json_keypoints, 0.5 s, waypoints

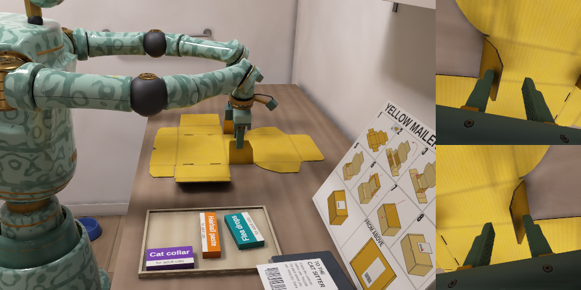R 647 -59 73, 0 24 -97, -4 -97 -24, 41. L 661 126 75, -1 -24 -97, -4 -97 24, 41. Base. Camera 473 -1164 542, 9 91 -40, 100 -10 1
{"right": {"points": [647.1, -87.6, 189.9, 647.8, -29.3, 80.7, 645.6, -88.0, 66.1]}, "left": {"points": [662.1, 155.1, 191.6, 659.4, 96.9, 82.4, 661.8, 155.6, 67.8]}, "base": [0.0, 0.0, 0.000]}

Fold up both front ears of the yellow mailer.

{"right": {"points": [560.7, -107.3, 182.2, 561.1, -64.5, 65.7, 558.9, -127.7, 59.8]}, "left": {"points": [576.3, 179.3, 182.7, 574.3, 136.4, 66.2, 576.8, 199.6, 60.3]}, "base": [0.0, -0.2, 0.000]}
